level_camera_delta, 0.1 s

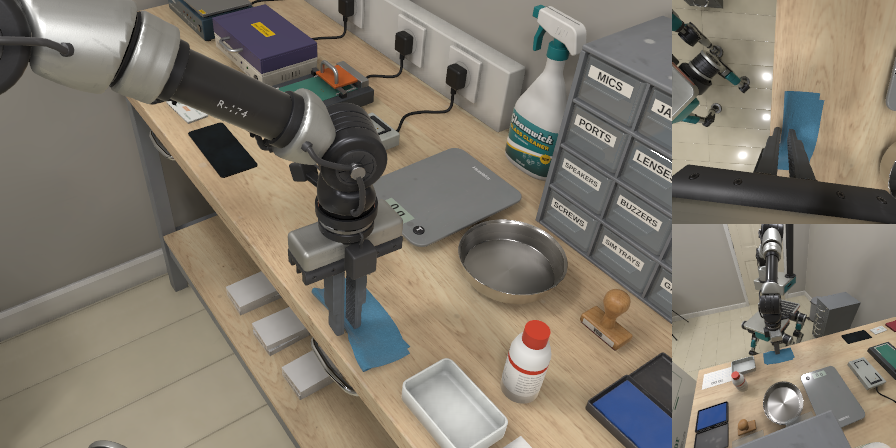R 12 669 560, 0 100 0, 88 0 48, 14. Camera 691, 0 67 74, 100 0 0

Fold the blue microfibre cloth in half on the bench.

R500500500500500500510
